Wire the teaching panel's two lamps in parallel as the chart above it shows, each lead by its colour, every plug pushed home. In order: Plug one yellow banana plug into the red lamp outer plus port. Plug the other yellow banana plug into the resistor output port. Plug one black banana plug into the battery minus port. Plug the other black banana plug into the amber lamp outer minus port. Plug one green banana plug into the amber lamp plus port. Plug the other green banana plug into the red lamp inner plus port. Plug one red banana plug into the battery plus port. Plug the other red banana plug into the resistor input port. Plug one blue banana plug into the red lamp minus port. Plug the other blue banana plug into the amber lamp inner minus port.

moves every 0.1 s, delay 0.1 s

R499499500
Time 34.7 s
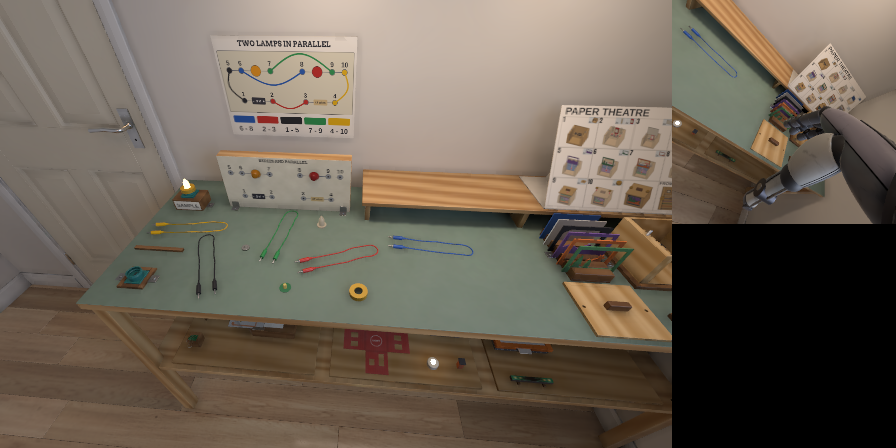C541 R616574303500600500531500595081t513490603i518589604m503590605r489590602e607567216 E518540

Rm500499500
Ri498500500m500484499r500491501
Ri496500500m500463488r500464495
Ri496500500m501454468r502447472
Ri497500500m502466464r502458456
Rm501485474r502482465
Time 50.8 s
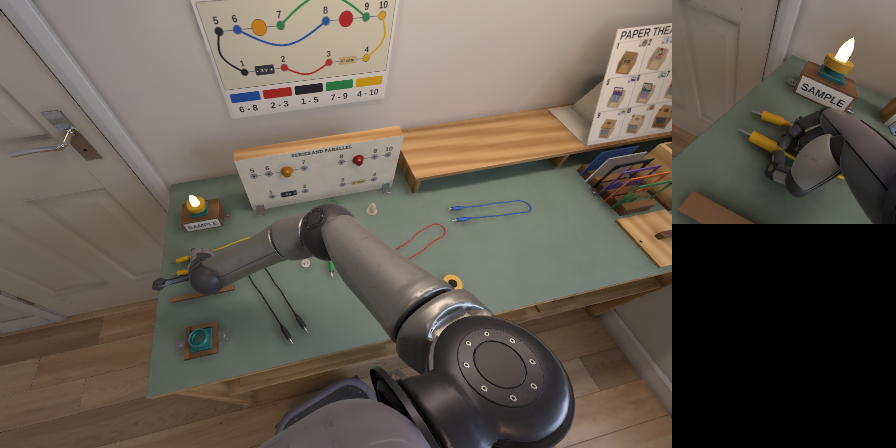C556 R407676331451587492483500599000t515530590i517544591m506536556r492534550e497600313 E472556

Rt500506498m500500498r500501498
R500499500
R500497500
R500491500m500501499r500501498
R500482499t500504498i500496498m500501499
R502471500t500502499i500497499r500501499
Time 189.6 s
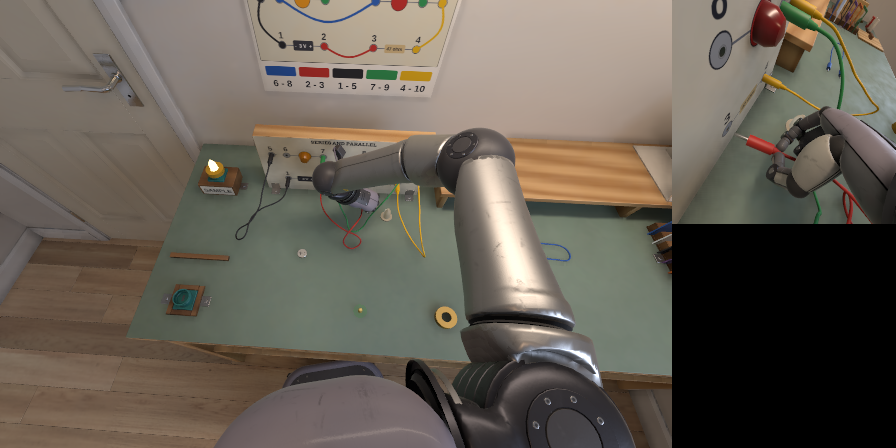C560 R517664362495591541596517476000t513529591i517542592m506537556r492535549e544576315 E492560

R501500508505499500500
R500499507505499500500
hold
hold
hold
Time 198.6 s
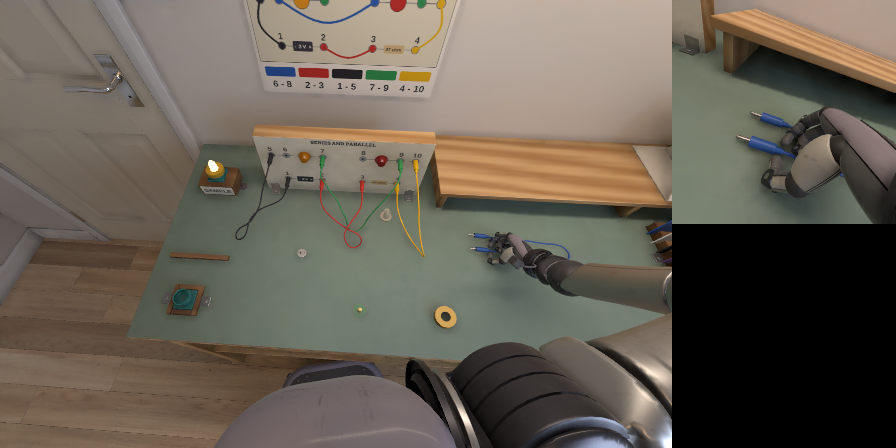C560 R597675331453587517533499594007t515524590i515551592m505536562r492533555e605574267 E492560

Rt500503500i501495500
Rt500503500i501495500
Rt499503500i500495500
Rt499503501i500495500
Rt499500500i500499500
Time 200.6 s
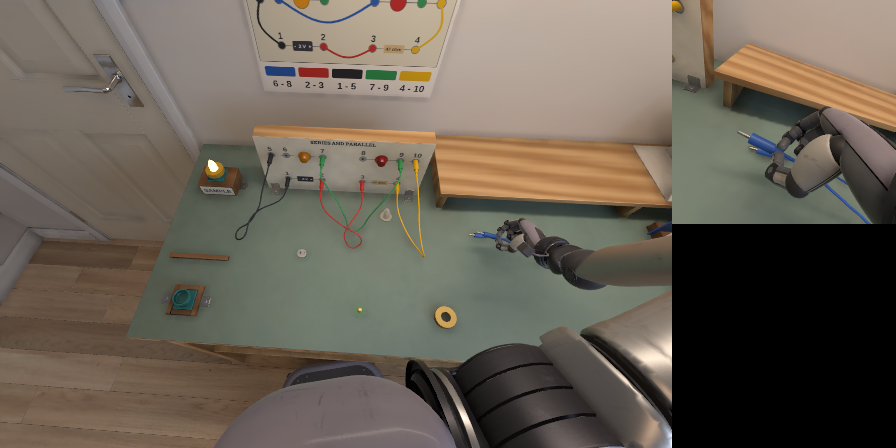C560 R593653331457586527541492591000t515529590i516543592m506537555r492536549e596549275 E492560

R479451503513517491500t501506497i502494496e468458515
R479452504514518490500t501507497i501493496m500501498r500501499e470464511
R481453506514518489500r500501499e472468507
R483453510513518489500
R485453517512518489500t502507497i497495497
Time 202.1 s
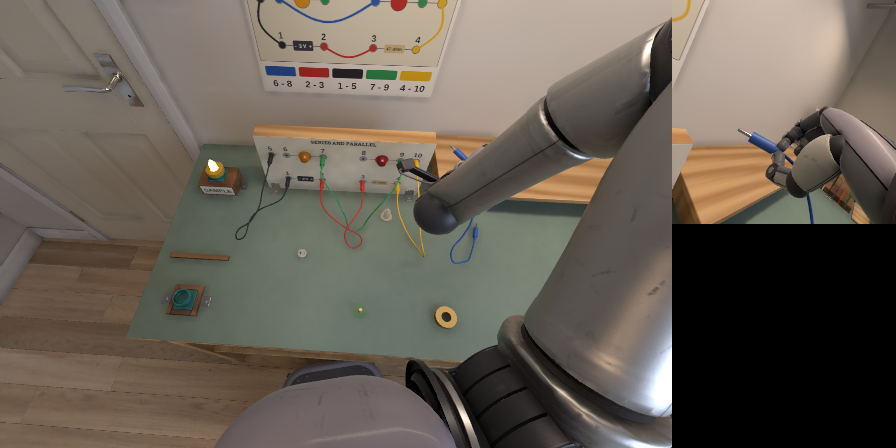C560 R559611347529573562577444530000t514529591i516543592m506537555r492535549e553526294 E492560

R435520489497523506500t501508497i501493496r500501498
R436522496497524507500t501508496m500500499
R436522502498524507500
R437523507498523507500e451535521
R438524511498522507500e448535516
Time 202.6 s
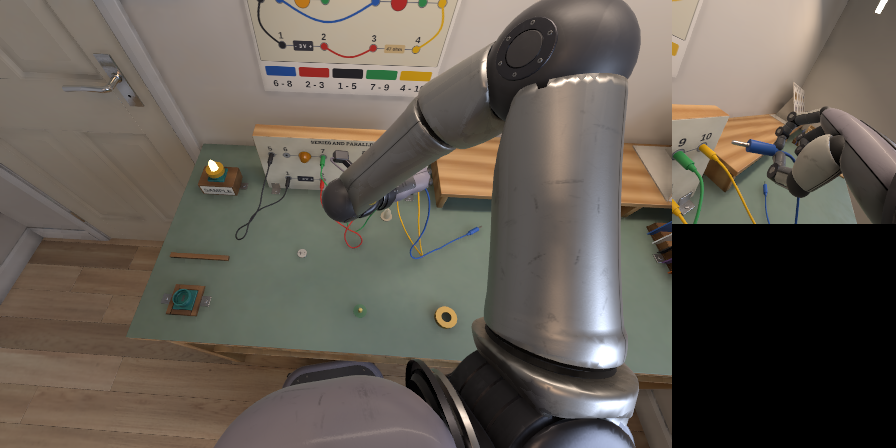C560 R535620345541577549587451505000t513530591i520542592m506538553r492536547e536539306 E492560

R445525515499519507500e452537513
R453527518499516506500
R467530521500512504500
R479533523500508503500
R489533524
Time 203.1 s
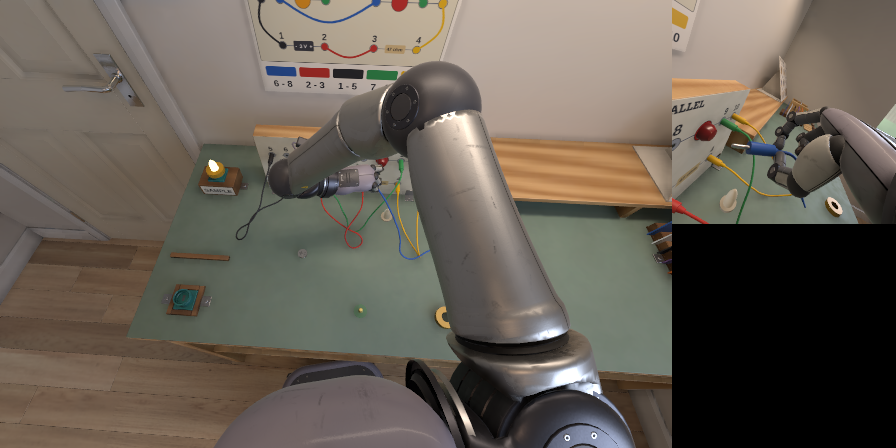C560 R518631352546581538589456486000t513530590i520541592m506538553r492536547e520555310 E492560

R496530522
R499524518
R500517512
R500509507t502506497i497495497
Rt502504498i496497498
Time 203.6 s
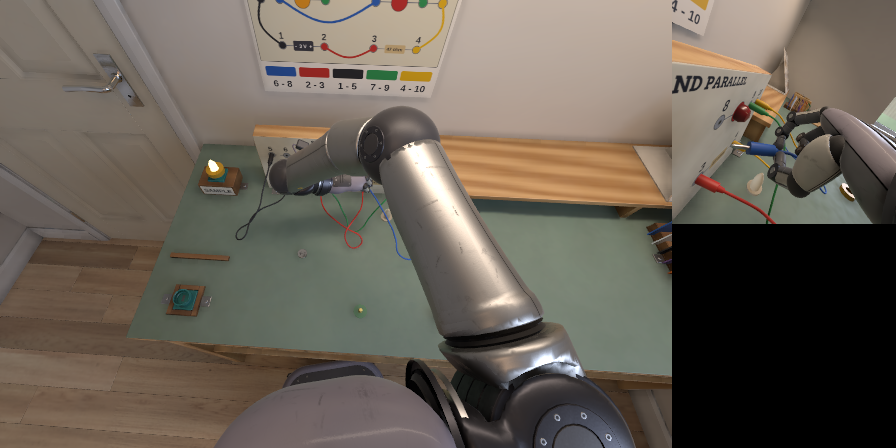C560 R517641359545581537589457485000t513530590i520542592m506538553r492536547e517566312 E492560

Ri497497498m500500501r500499501
Rm500500502r500499502
hold
Rm500500502
hold
R502500502499501500500
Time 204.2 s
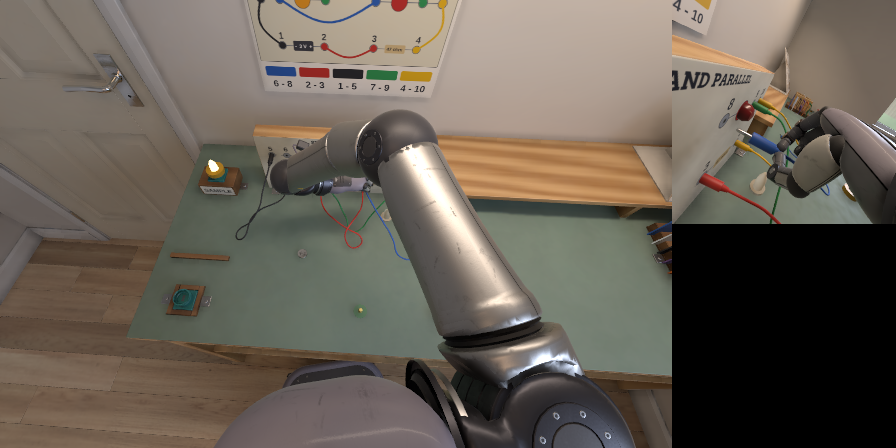C560 R517641360545581538589457485000t513530591i516543592m506537556r492535549e517566312 E492560

R504501504498502500500
R507501506497504500500
R507501506496504500500
R505500504
hold
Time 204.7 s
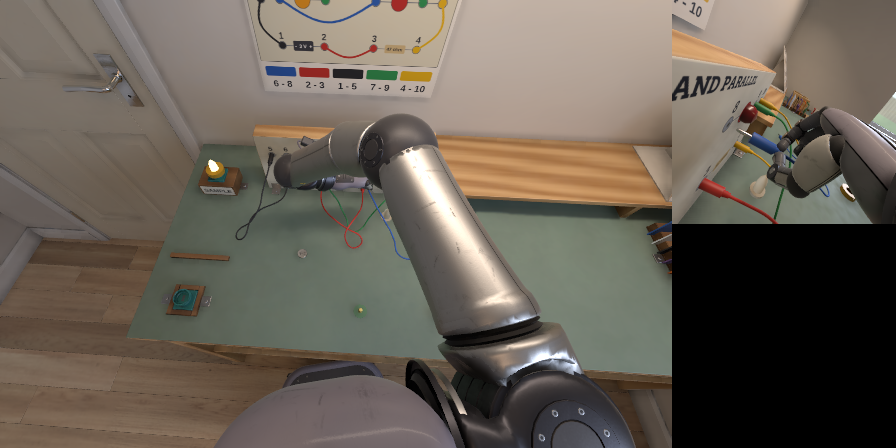C560 R519642362547582533588457483000t513530591i516543592m506537556r492535549e518568312 E492560

hold
R500499500
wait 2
R500499501500499500500
R500499503501497500500
R501500506502495500500
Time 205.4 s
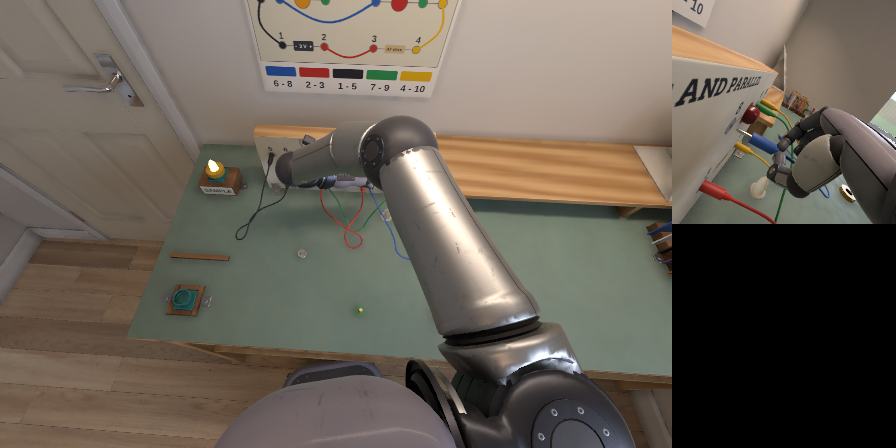C560 R519642363546582533589457484000t513530591i516543592m506537556r492535549e518568312 E492560

R502500507503494500500
R499498507503495500500
R495496505503496500500
R494496503502497500500
Ri501495497r500500501
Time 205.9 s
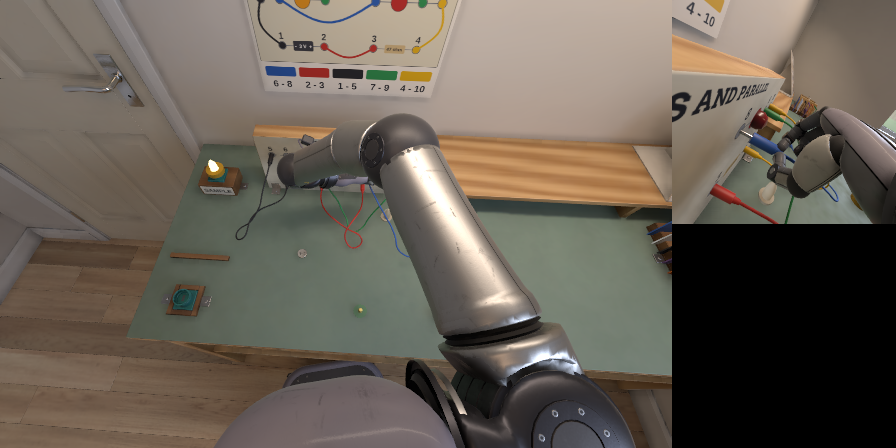C560 R519641365544581538589457488000t513530591i516543592m506537556r492535549e518568312 E492560

Rt502505498
Rt502506497i501494496m500500499r500500499
Rt502507497i501493496m500500498
Rr500501498
Rt503508496i502492495m500500498
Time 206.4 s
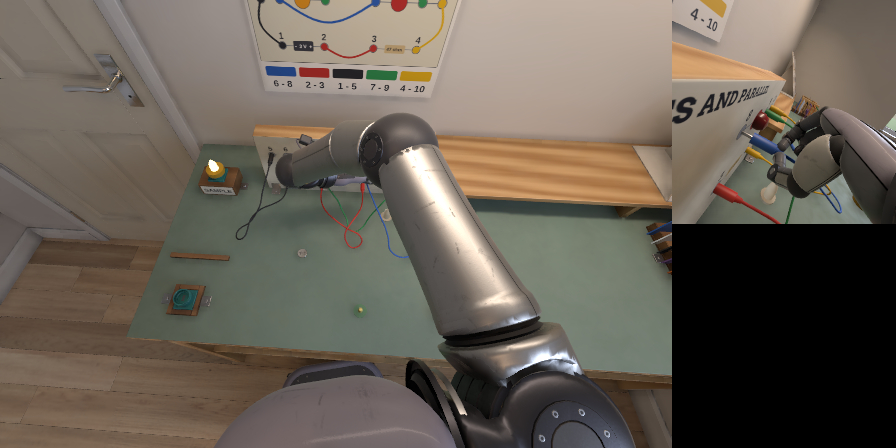C560 R518641366544581539590457489000t513530591i517543592m506537554r492536548e518567312 E492560

hold
Rr500500499
hold
hold
R498498504501498500500
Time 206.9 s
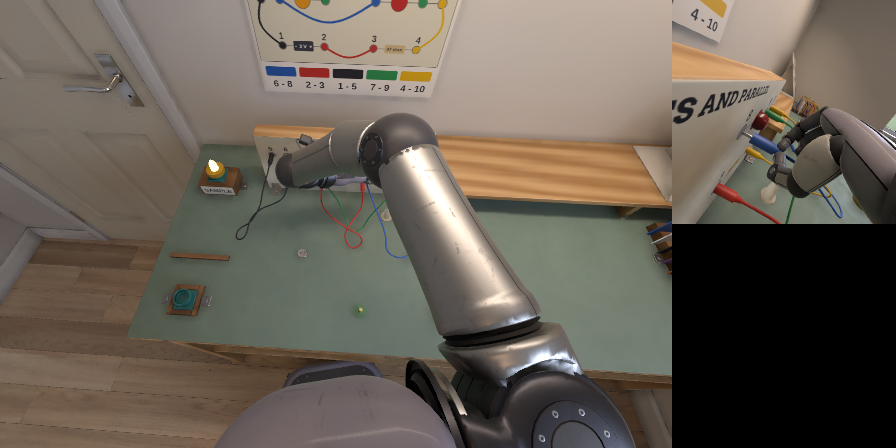C560 R518641366544581539590457489000t513530590i516543592m506537553r492536547e518567312 E492560

R496497507503495500500
R496497510504494500500
R498498512503495500500
R500498512
R502498514
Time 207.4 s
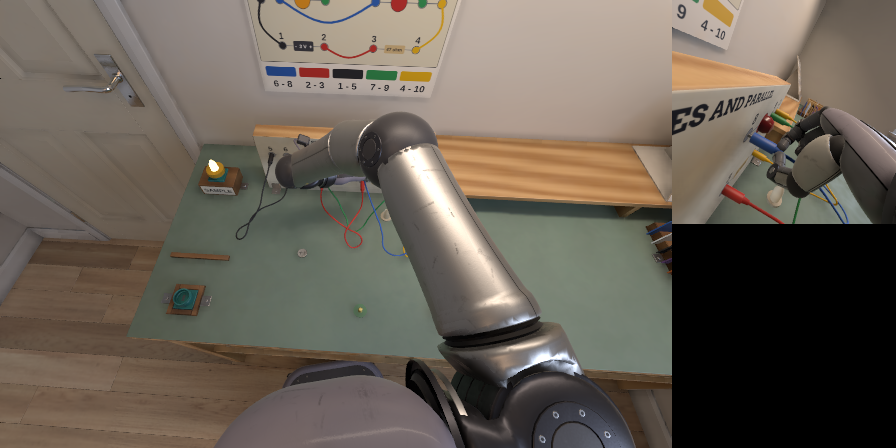C560 R517640368541580544590457492000t513530590i516543592m506537553r492536547e517567313 E492560

hold
hold
R500499505
R499499501
R499499499
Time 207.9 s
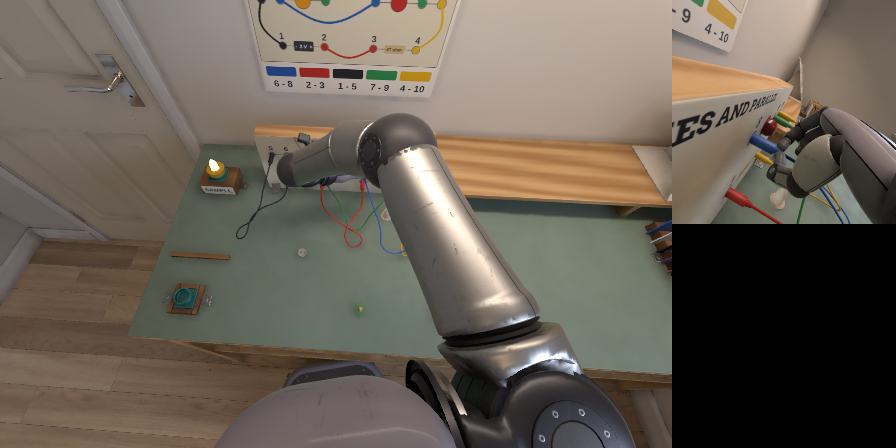C560 R518640369541580544590457493000t513530590i516543592m506537553r492536547e517567313 E492560

R498499497500501500500
R498499497
hold
Rt501506498i501494497
Rt501504499i501495498m500500501r500500501
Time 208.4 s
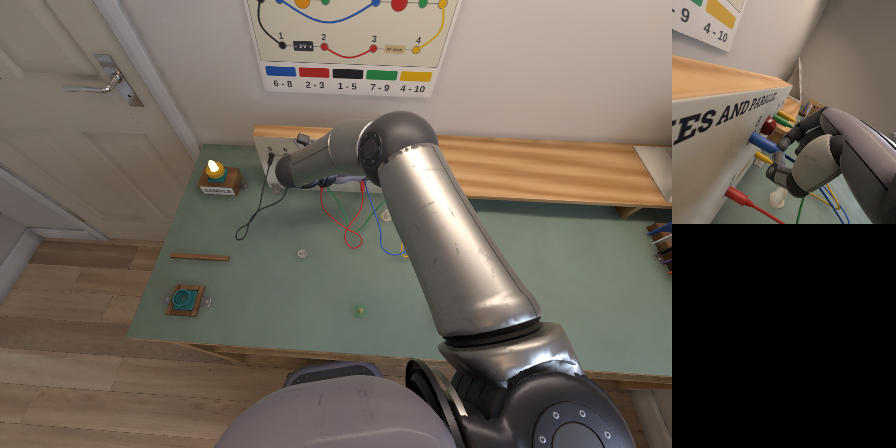C560 R517640368541580544590457492000t514529591i516543592m506537553r492536547e517567312 E492560

Rm500500502r500499502
Ri501495497
Rm500500502r500499502
hold
R500499498
R500499497
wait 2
Rt500506497
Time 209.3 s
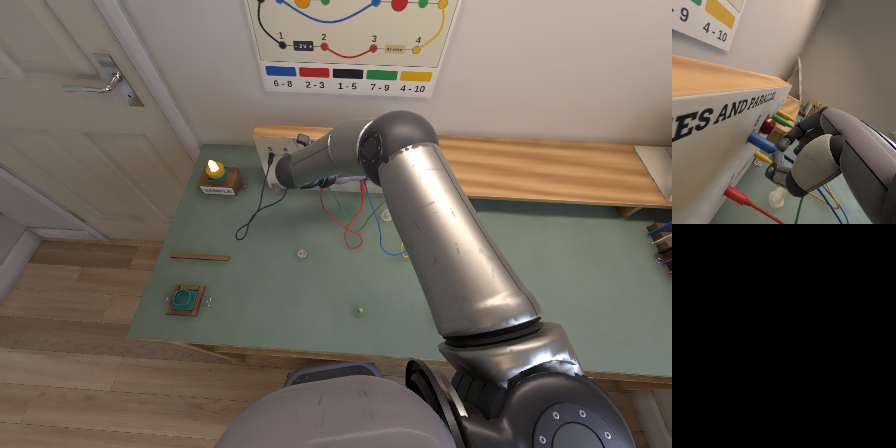C560 R517640367541580544590457492000t515529591i516543592m506537556r492535550e517566312 E492560

Ri501494496m500500499r500501499
Rt500507497m500500498r500501498
Rt501508496i502493495
R499499498500501500500t500506497i501495496
Rt500499499i500505499m500499502r500499503
Rt499491499i498515500m499499506r500498506
Rt499488500i498518500m499500505r500498507
R500499499t499489500i498514500m500500505
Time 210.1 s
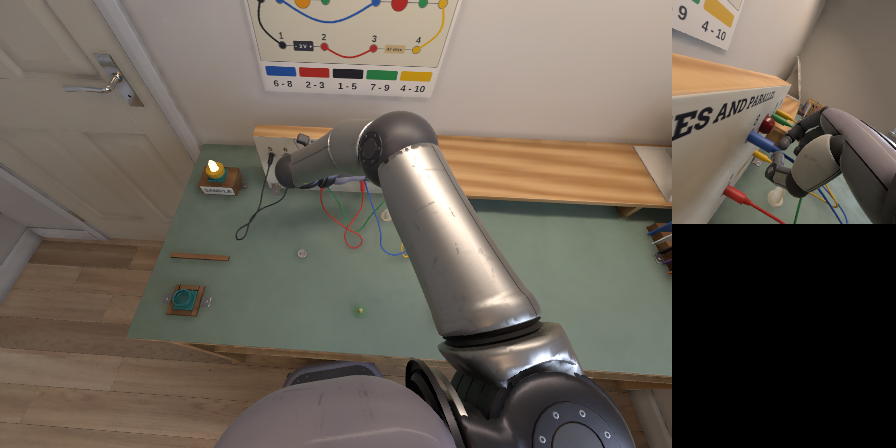C560 R517640367542580543590457491007t514525590i515552592m505536558r492534552e517567312 E492560

Rm500500504
hold
hold
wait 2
R499498499
R498496498
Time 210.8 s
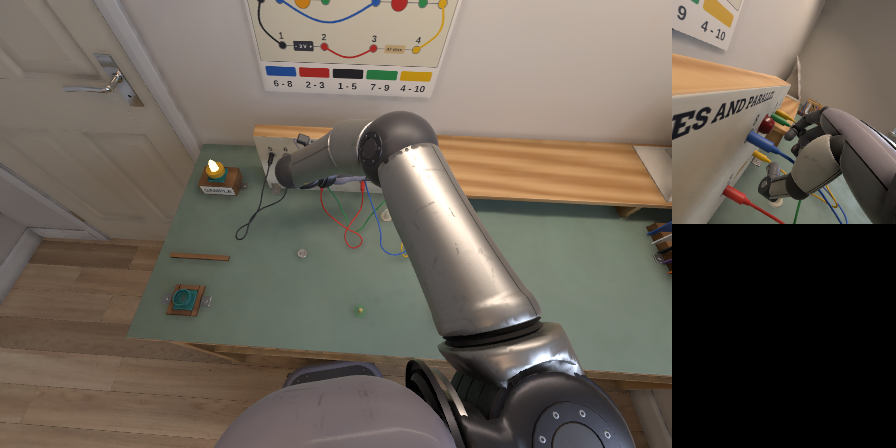C560 R517640367542580544590457491020t513516590i514563592m505536563r492534555e517567312 E492560

R496490495
R493483491
R495476488500501500500
R500471484500502501500
R513471481500505503500
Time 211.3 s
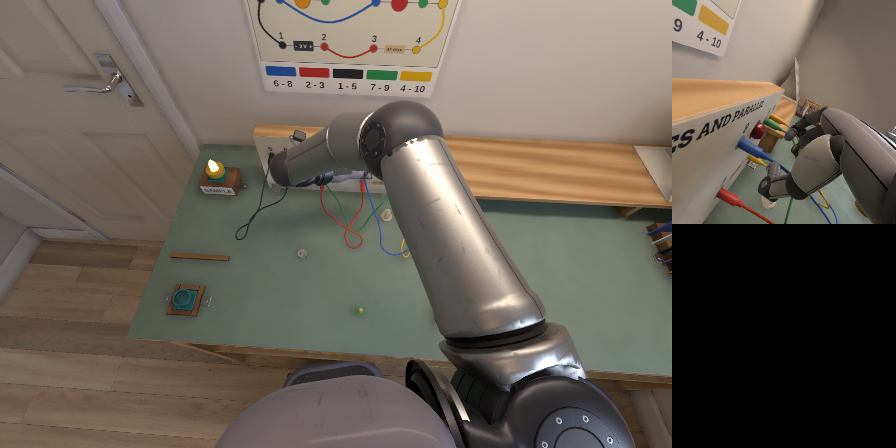C560 R516634364542580543590458491020t513516590i514563592m505536563r492534555e518560311 E492560

R528475478501509506500
R544482476502512508500
R556489474503515510500
R563497474503516510500
R564505474504517511500
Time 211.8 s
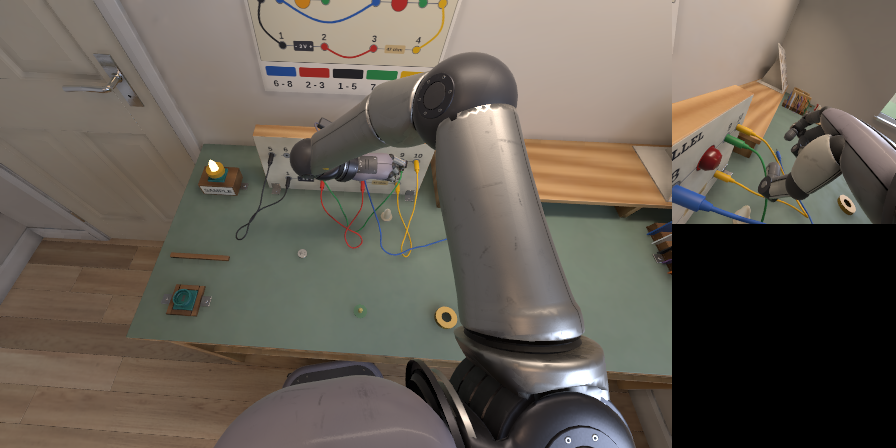C560 R532627355539583540592468476020t513516590i514563592m505536563r492534555e534548310 E492560

R562515475504518510500
R559525476505518510500
R556535478505518510500
R553542479506518510500
R551547479506517509500
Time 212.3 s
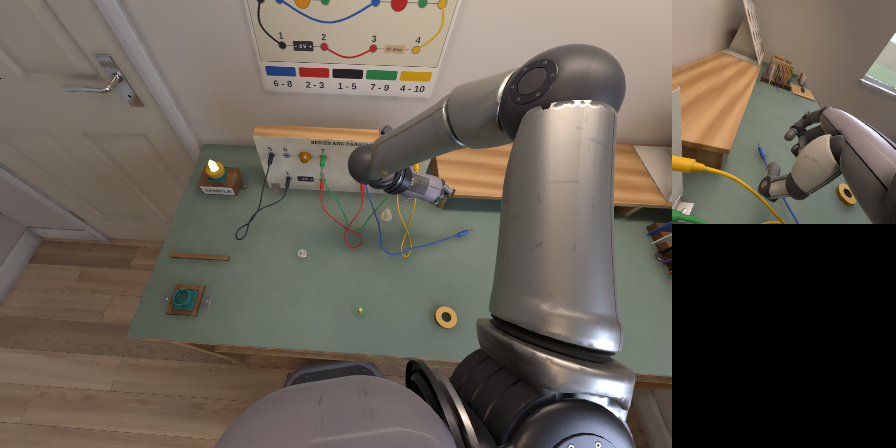C560 R556638347536586536586484452020t513516590i514563592m505536563r492534555e553549309 E492560

R550549479507517509500
R546549481507516508500
R541550483506514507500
R532549486505511505500
R522546490504508504500
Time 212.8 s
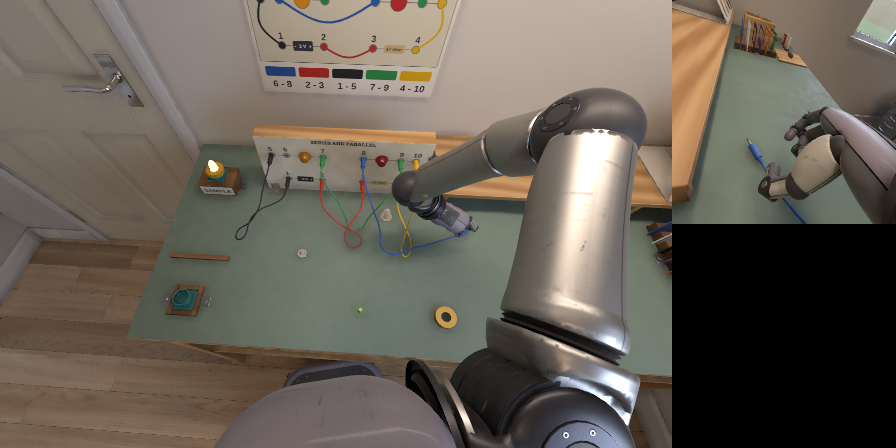C560 R574658340535587536575497434020t513516590i514563592m505536563r492534555e564560309 E492560

R513539494
R506529496
R502519498
hold
R499503499500500500500
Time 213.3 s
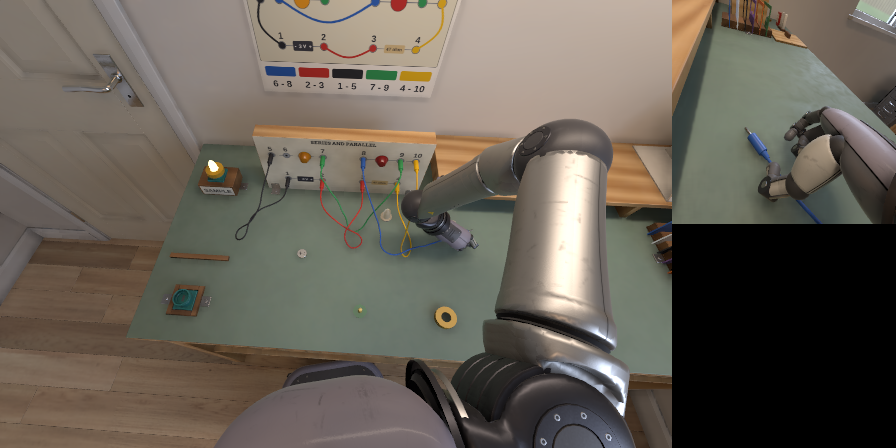C560 R577670338534587536573500431020t513516590i514563592m505536563r492534555e564568310 E492560

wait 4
R499499500
hold
R499499501
hold
hold
hold
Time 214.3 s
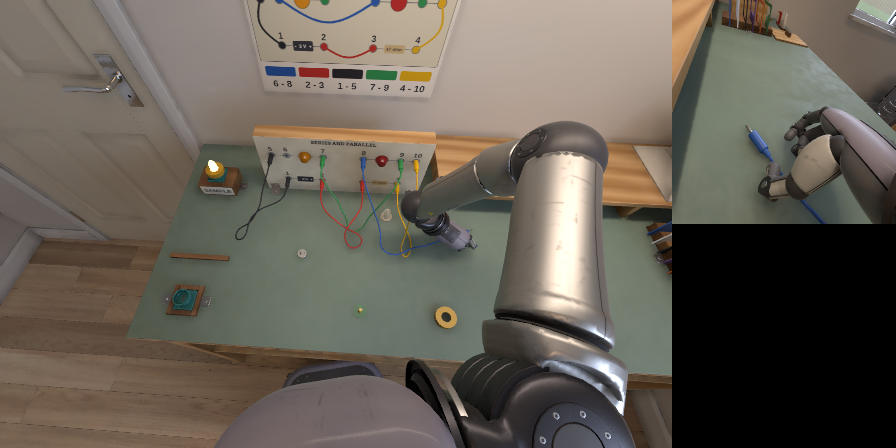C560 R577670339534587536573500431020t513516590i514563592m505536563r492534555e564569310 E492560

R501502500t501504500i501496500
R503506501t501505500i501495500
R505510503i501495500
R506513504i500495500
R505512504t500502500i500495500
R503509503i500495500
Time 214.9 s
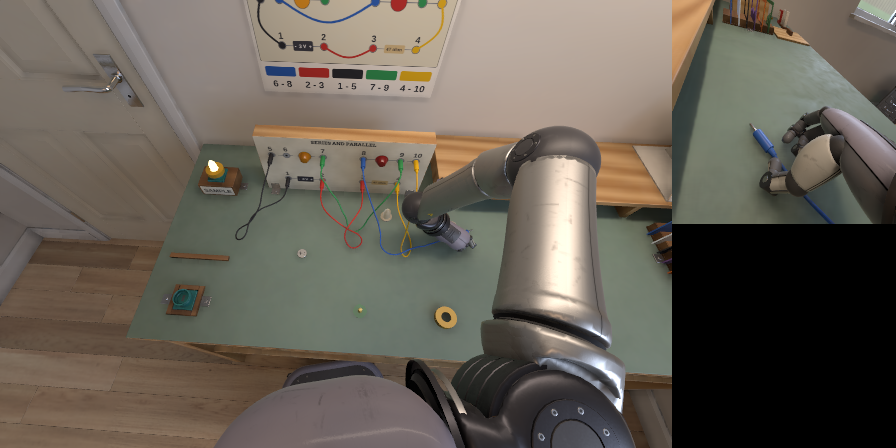C560 R579674340534587536573500431012t514521591i514556592m505536563r492534555e563572311 E492560

Rt500503500i501495500
R500502501t500503500i501495500
Rt500503500i501495500
Rt500503500i500495500
Rt500503500i500495500
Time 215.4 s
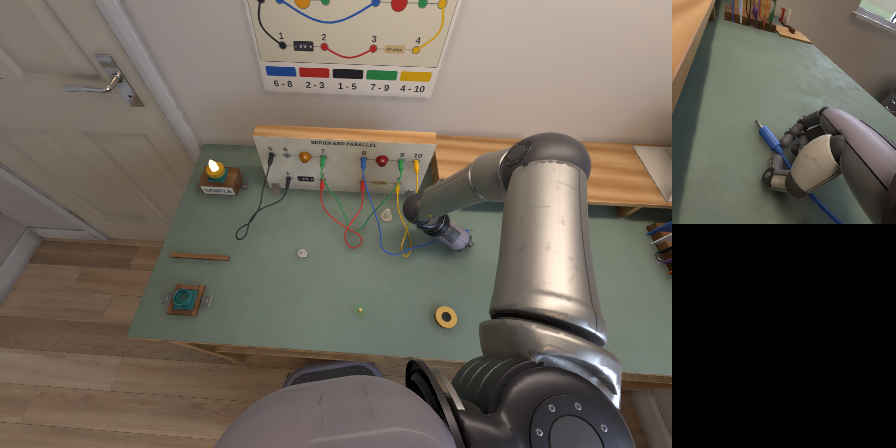C560 R580675341534587537573500431004t515525590i516548592m505536562r492534555e563573311 E492560

Rt500499500i500499500
Rt500502499i501498499m500500499
Rt500505498i501496497m500500497r500500498
Rt500506498i501494497
Rm500500497r500500497
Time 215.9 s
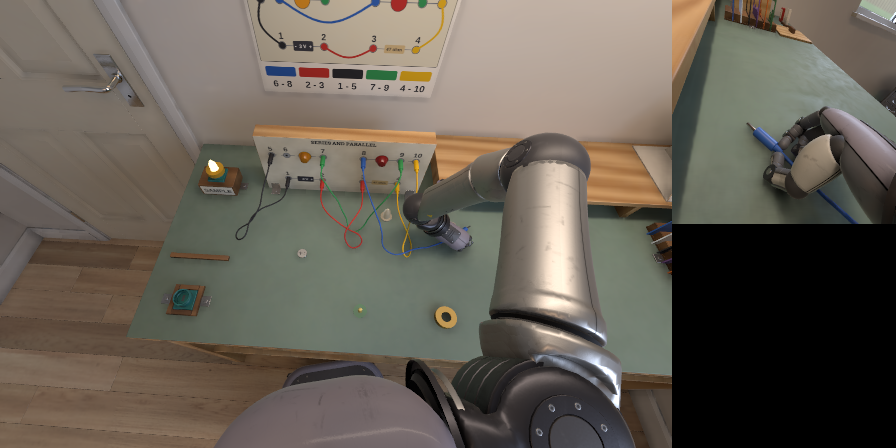C560 R580675341534587537573500431000t515528589i516544590m505536560r492534554e563573311 E492560

Rt500505499m500500497
Rr500500498
R500499498i501495498m500500497r500500498
R500497498t500505499r500500498
R500493498m500500497r500500498
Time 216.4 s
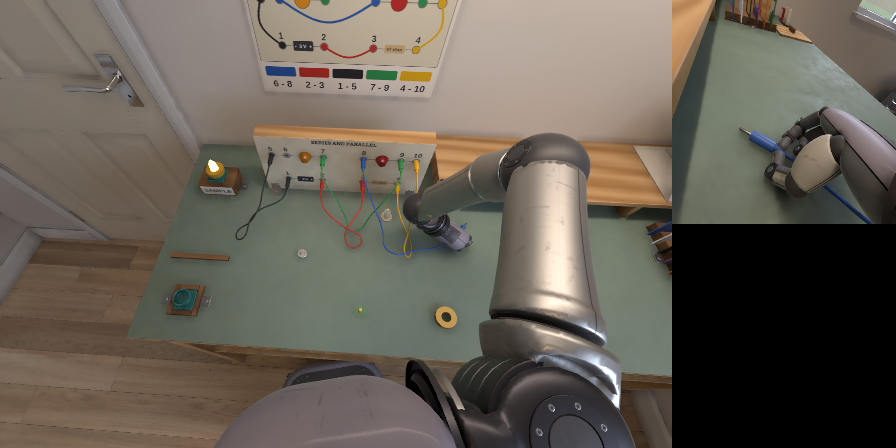C560 R580675341534587536573500431000t515529589i517543591m505536556r492534551e563573311 E492560

R499484497i500495498r500500498
R498475496t500503499i499497499m500501498r500501498
R494466492m500501500r500501499
R489459488m500500501r500501500
R480453482500499501500m500500502r500501501
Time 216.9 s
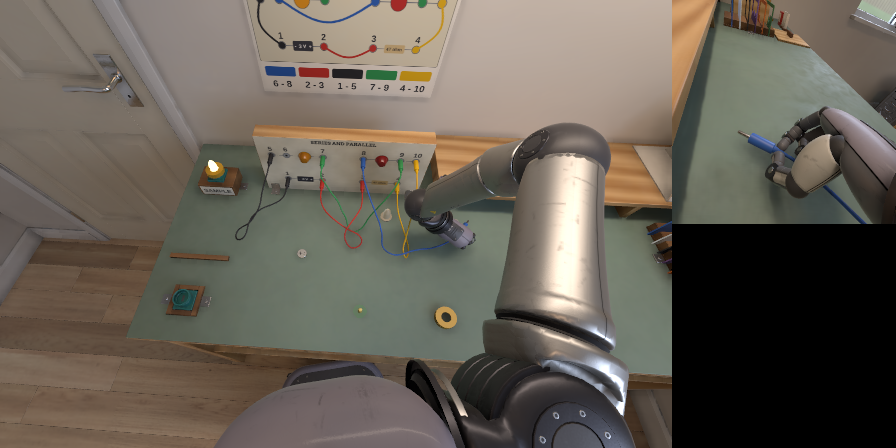C560 R579667339534587537573500431000t515529590i516543592m505537554r492534548e566565309 E492560

R473448477501499501500
R466445473501498502500t501504499i501496498
R463444470501498502500t501505498i501495497r500500499
R461444469501498502500t501506498m500500499
R460444469501498502500t501507497i501494496m500501498r500501498
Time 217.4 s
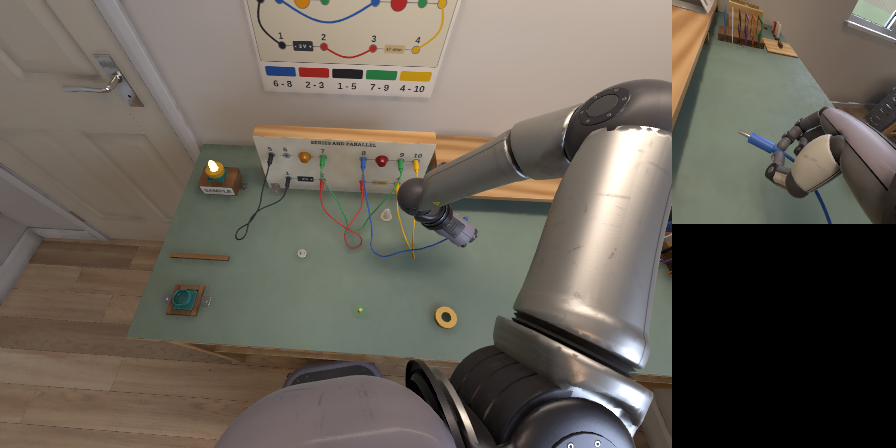C560 R567647330531587538574503433000t515529590i516543592m505537555r492535549e568547302 E492560

R459445470501498502500
R458446473501497502500
R455451482501496503500m500500499
R450457492502495504500
R444464505502493506500
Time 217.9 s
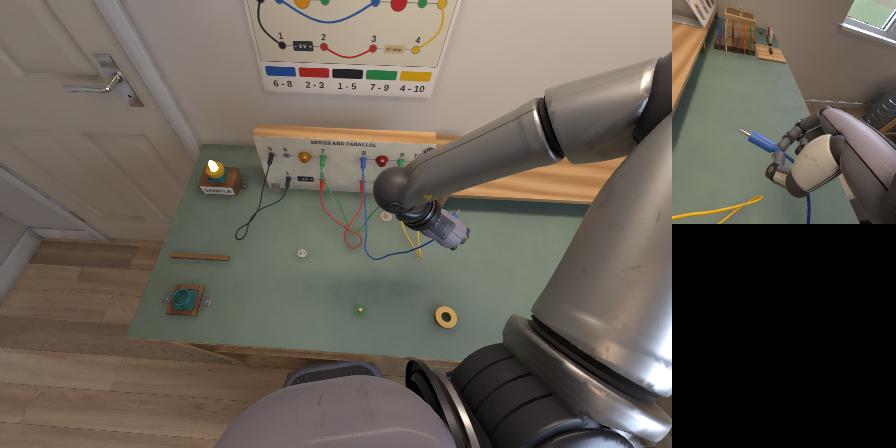C560 R551626320526587542577507437000t515529590i516543591m505538553r492536547e565534296 E492560

R440470515502492508500
R437474523503491509500
R435477526503490510500
R434478528503490510500
R434478528503489510500
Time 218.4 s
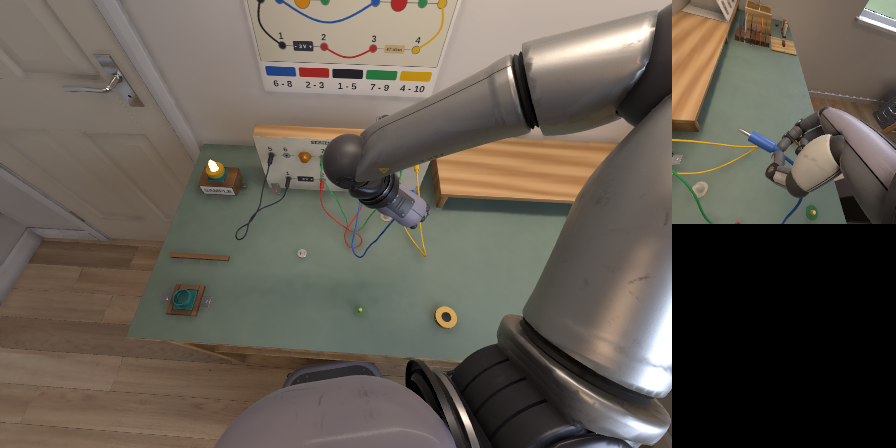C560 R526614327511587547582518446000t515529590i516543591m505538553r492536547e554530297 E492560

R434479528503489510500
R435481528503489511500
R436489526502489511500
R438499525502488512500
R440513524502486513500
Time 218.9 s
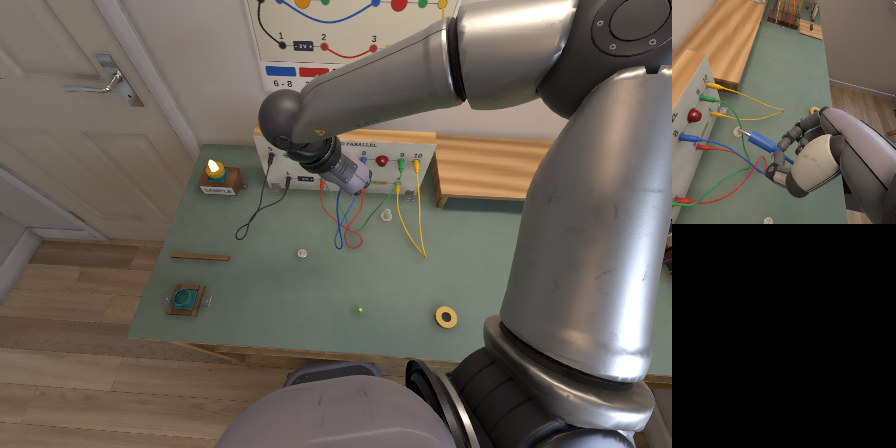C560 R500608339492586550586531459000t515529590i516543591m505538553r492536547e542532301 E492560

R442525523502485514500
R443535522502484515500
R445540521502484515500
R451543522501485514500
R458544523501487512500
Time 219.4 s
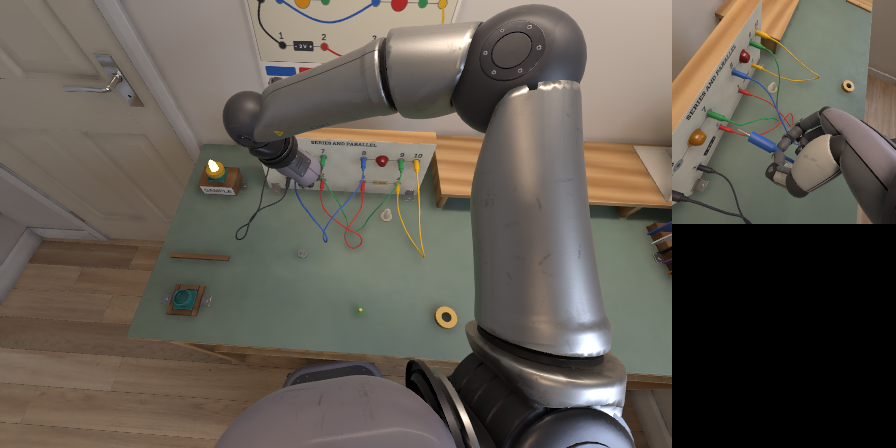C560 R477619348466581547585548477000t515529590i516543591m505538553r492536547e531543308 E492560

R470544525500491509500
R481544526501494506500
R491540526
R498536524
R501527519
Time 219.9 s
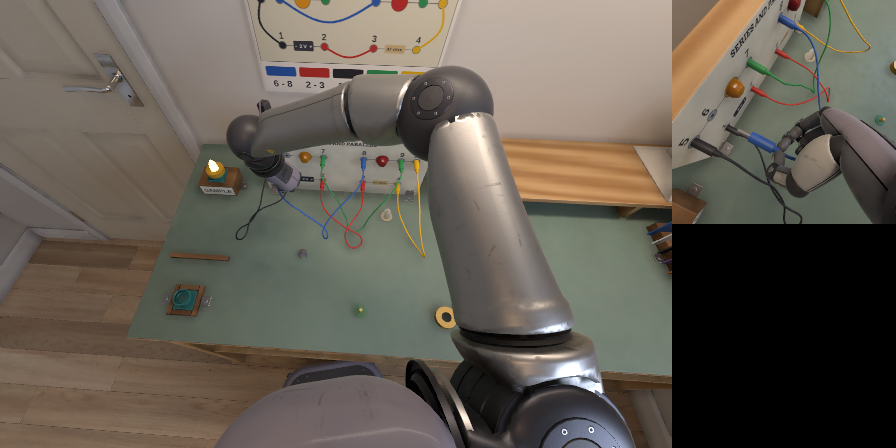C560 R466635358454577543581556486000t514529590i516543591m505538553r492536547e525557312 E492560

R501519513
R501511508i501494497
Rt501504498i501496498
Rt500503499i500497499m500499501r500499501
Rm500499502r500499502
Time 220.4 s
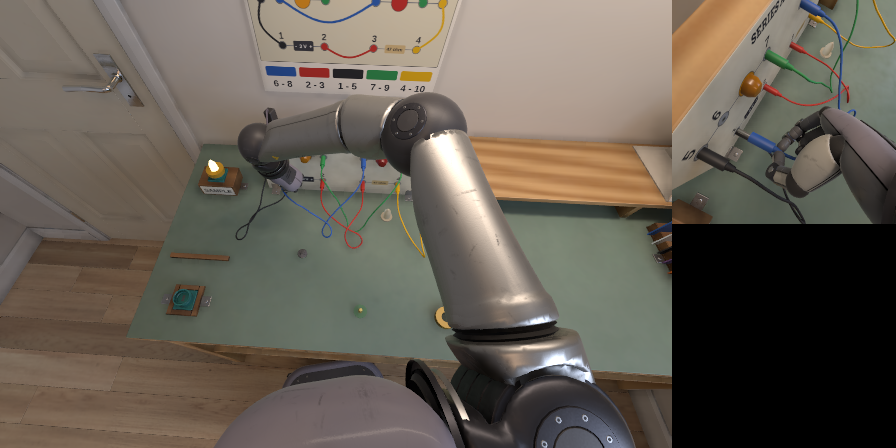C560 R467642363453577543581557486000t514529590i516543591m505538553r492536547e523562313 E492560

Ri501497498m500499503
hold
hold
hold
hold
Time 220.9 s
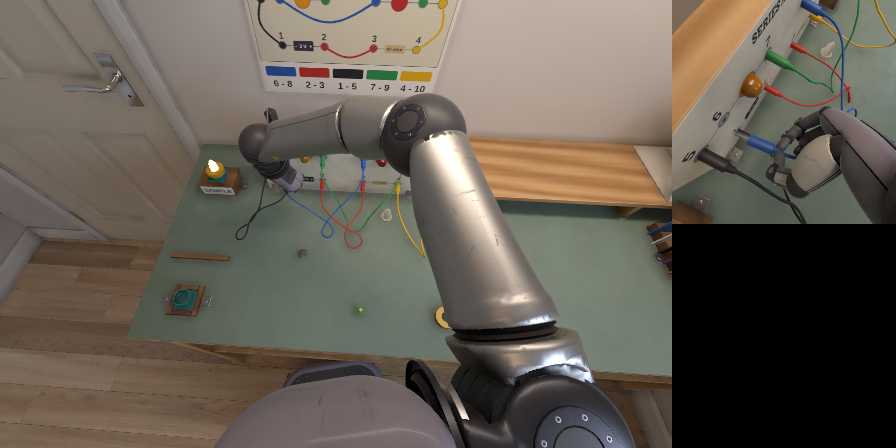C560 R467642363453577544581557487000t514529591i517543592m505537556r492535549e523562313 E492560

hold
R501498502501502500500
R501498504502505500500
R501498507503507500500
R501498508504508500500
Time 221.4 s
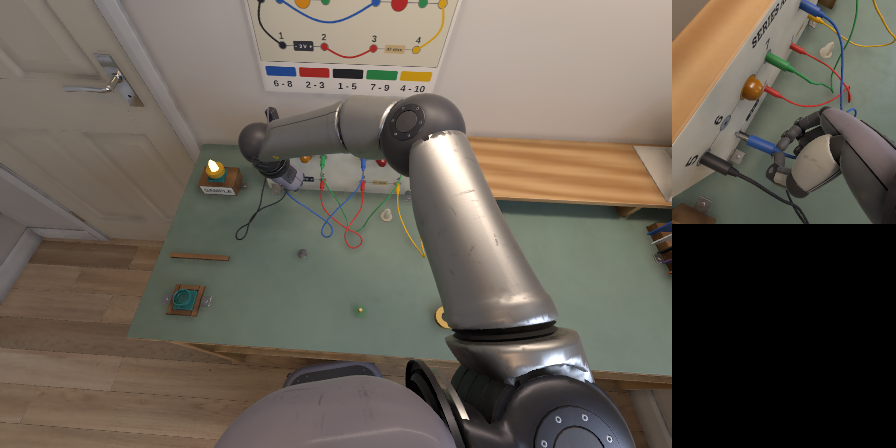C560 R467642364455576547581557484000t514529591i517543592m505537556r492535549e523562313 E492560

R501498509503506500500
R501498508
R501499508
R501499506
R500499504
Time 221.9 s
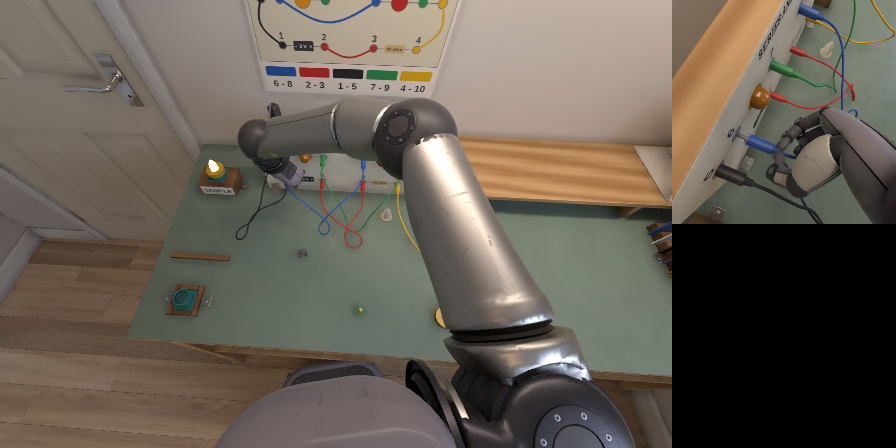C560 R467641368458575551580557481000t514529590i517543592m505537556r492535549e521563313 E492560

hold
Rt501504498i500496498r500500501
hold
Rt502505498i501495498m500501499r500500499
Rt502506498i501494497m500501498
Rt502507497r500501498
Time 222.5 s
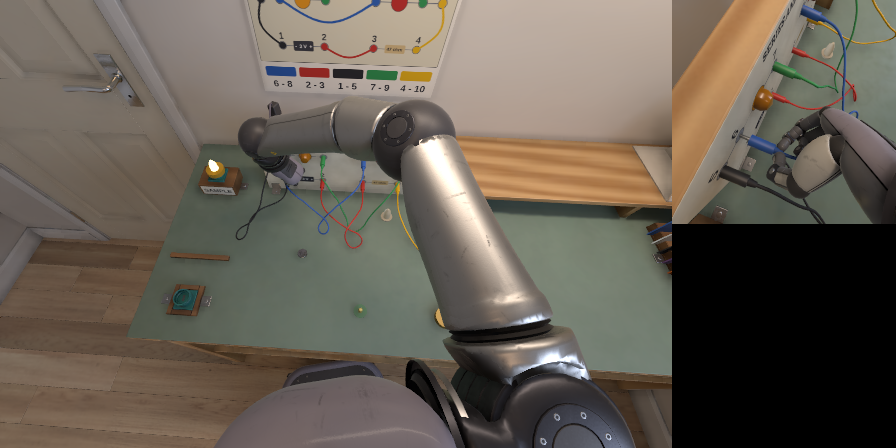C560 R467641369458575551580557481000t513529590i517543592m505537555r492535549e521563313 E492560

Ri501493496m500500498
R500499502
R500499505
R500499508r500500499
R500499511
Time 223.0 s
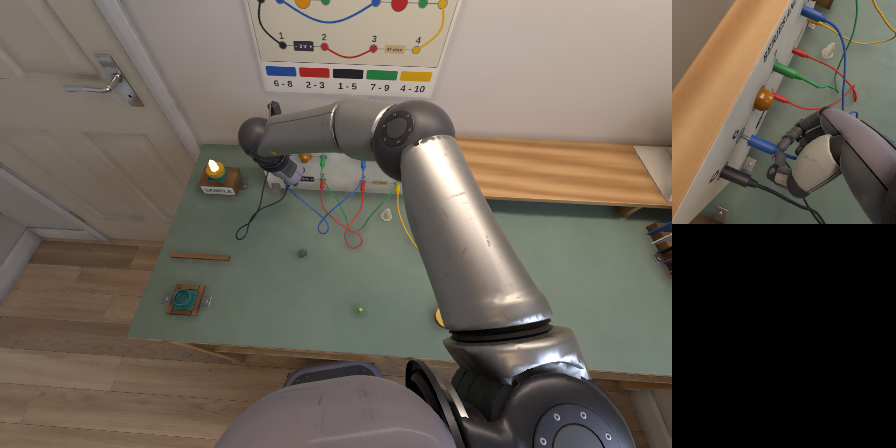C560 R467641369458575551580557481000t513529590i516543592m505537553r492536548e521564313 E492560

R500499513
R499499513
R499499513
hold
R501499509
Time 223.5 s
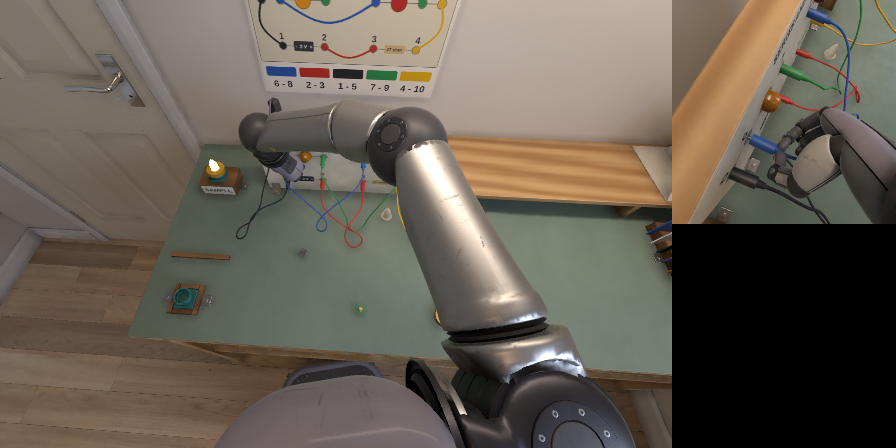C560 R467641372458575550580557481000t513530590i516544591m505537553r492536547e519566314 E492560

R501499504
R502499501
R501500497
R501500496
hold
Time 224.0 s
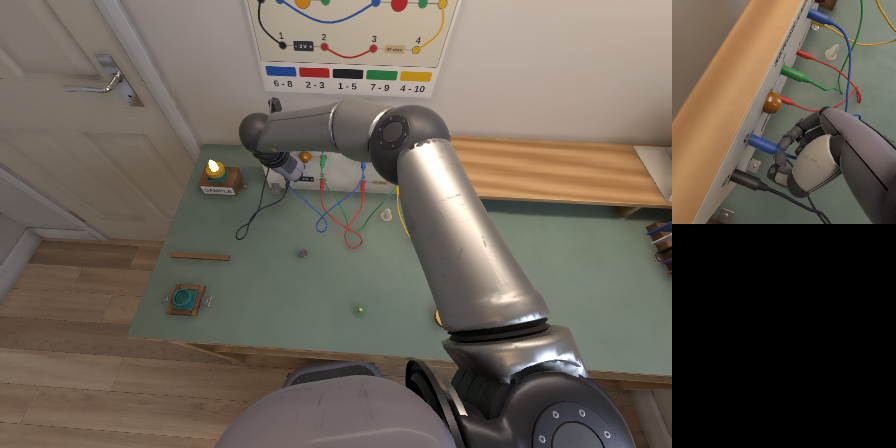C560 R468641371458575551580557481000t513530590i516543592m505537553r492536547e521565313 E492560

Ri501494496
Rt502504498i501496498
Ri501497498m500500501r500499502
Rm500500502
Rm500500503r500499502
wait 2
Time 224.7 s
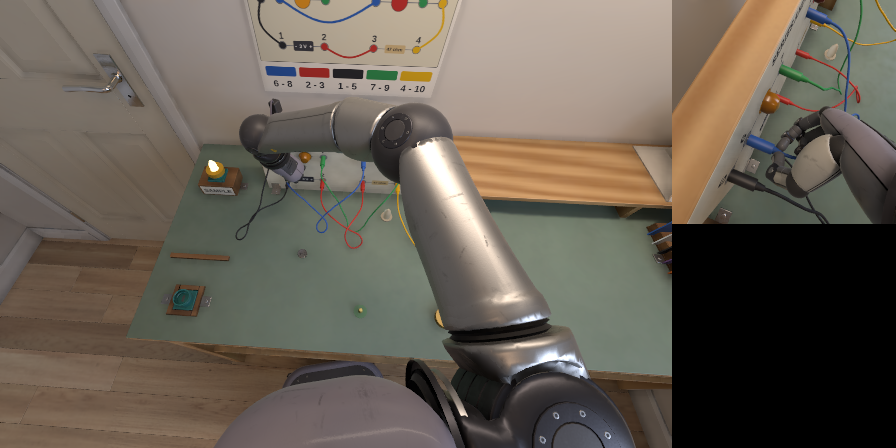C560 R468641370458575551580557481000t514529591i517543592m505537555r492535549e521565312 E492560

R500499498
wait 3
R500498501
R499498504i500496498r500500501
R498499508
R498499511
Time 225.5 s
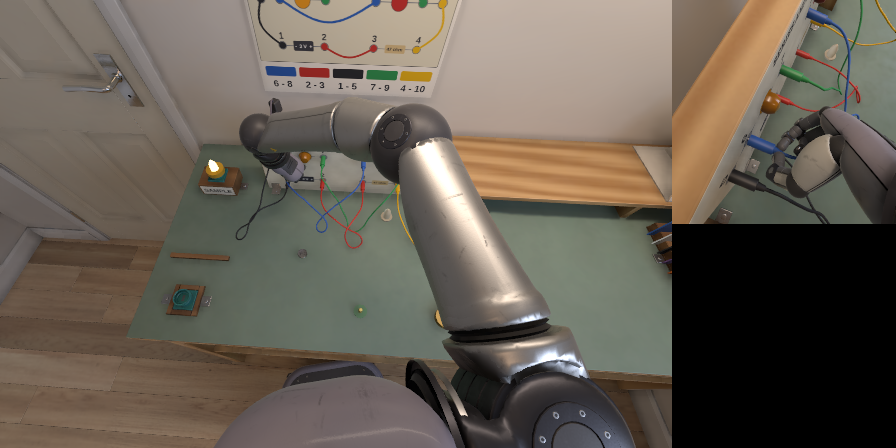C560 R467641371458575551580557481000t513529590i516543592m505537556r492535550e520565313 E492560

R499499510
R499498509t502505498i501495497m500500499r500500499
R499499508t502506498i501494497m500500498r500501498
hold
R500501508t502506497i502492496m500500498r500501498
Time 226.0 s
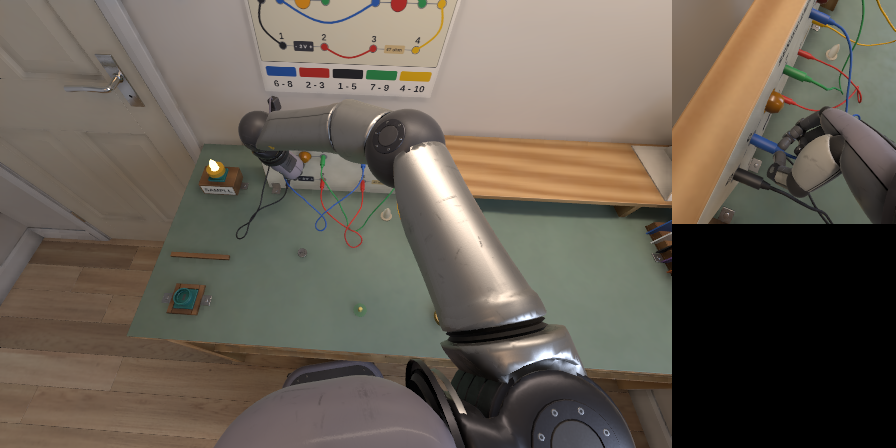C560 R467641373458575550580557481000t513531590i516545591m505537554r492536548e519567314 E492560

Rt502506497
R501501508
R502499507
R502499503
R502499498
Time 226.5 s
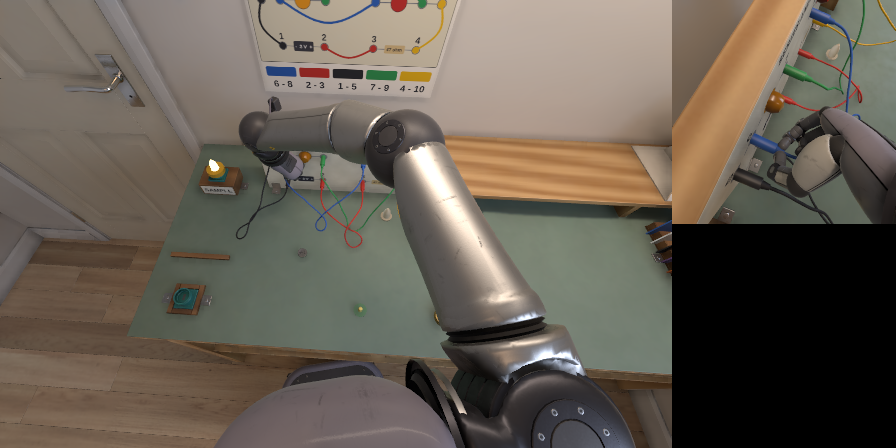C560 R467641373458575551580557481000t513530590i516545591m506537553r492536547e520566314 E492560

R501499495
R501499494
R501499494
Rt501505498i501494498
R500499496i501495498
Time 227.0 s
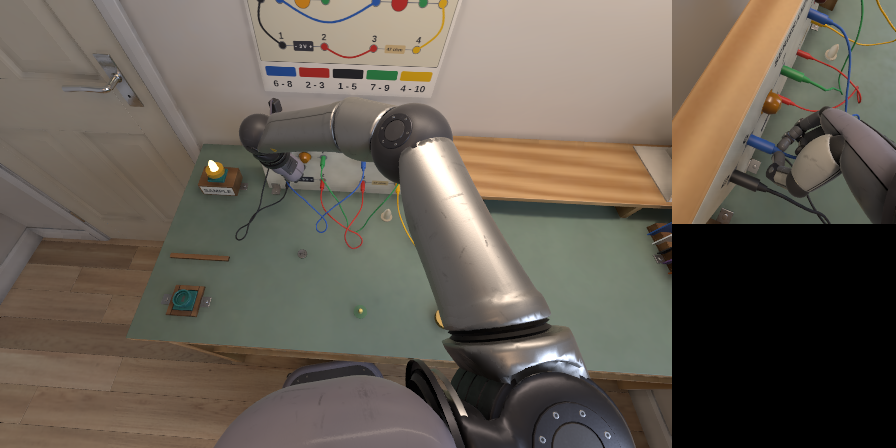C560 R468641370458575551580557481000t514529591i516543592m505537553r492536547e521564312 E492560

Ri501495497
Rt501507496i501494496
Rt501508496
Ri500493495
Rt500505497i498497496m500500502r500499502
